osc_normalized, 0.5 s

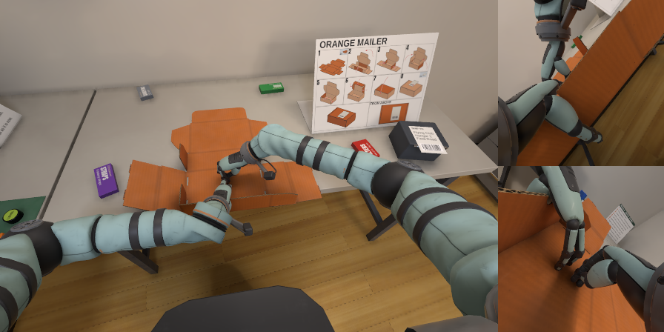R 492 -6 12, 3 18 -98, 10 98 18, 0, tips 11 50 97, 17 33 102, 4 34 100. L 413 1 6, 16 -3 -99, -97 18 -16, 70, tips 12 2 105, 18 -81 105, 3 -80 104. Base. Head -8 49. Camera 105 -11 586, 59 -10 -80, -15 -99 1

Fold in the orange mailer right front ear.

[-0.173, -0.518, 0.410, 0.112, -0.207, -0.063, 1.00, -0.013, -0.007, 0.008, 0.015, 0.005, -0.010, -0.007, 0.003, 0.000, 0.002, -0.003, -0.001, 0.000, 0.000, 0.000, -0.73, 0.000, 0.000, 0.000, 0.000, 0.000, 0.000, 0.001, 0.000, 0.007, 0.000, 0.000, 0.000, 0.000, 0.000]
